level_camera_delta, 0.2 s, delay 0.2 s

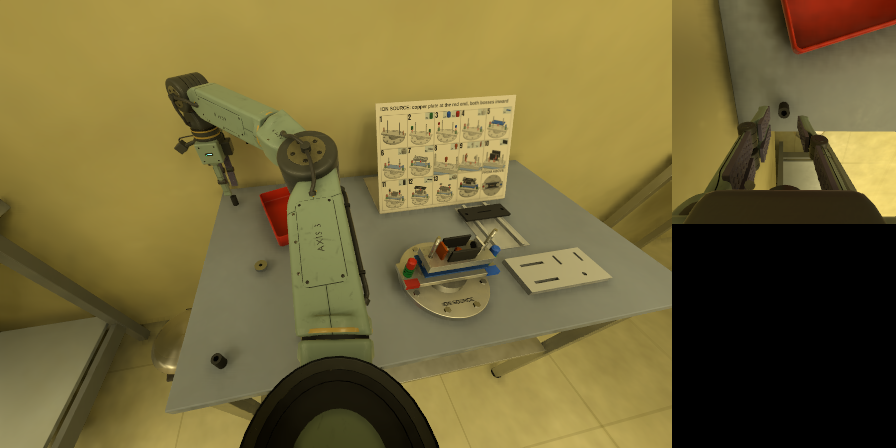R -318 405 559, 0 100 -1, 18 -1 -98, 35. Base. Head 2 45. Camera 1328, 0 71 70, 100 0 0

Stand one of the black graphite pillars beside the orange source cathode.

R500503501501500500500 B500500500
